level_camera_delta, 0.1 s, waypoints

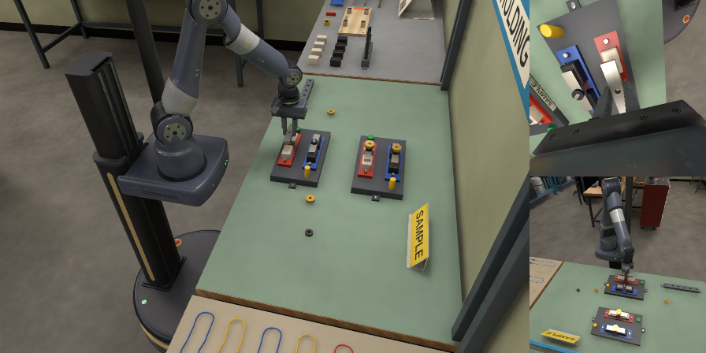R 35 865 1167, 0 100 1, -96 -1 27, 22. Base. Camera 1816, -4 67 74, 100 6 0

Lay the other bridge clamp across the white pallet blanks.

R499510501499501499490 B499499500
